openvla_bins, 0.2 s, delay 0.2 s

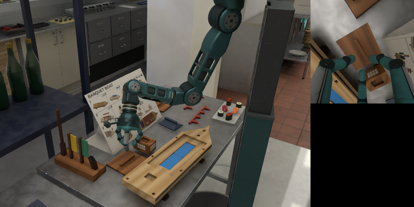R -116 173 1241, -7 87 49, 9 -48 87, 36, tips 0 -26 153, 23 13 152, -22 13 152. Base. Camera 831, 2 -89 -46

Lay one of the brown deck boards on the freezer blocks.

128 130 129 128 128 128 62 128 128 128 128 128 128 128 128 128 128 128 128
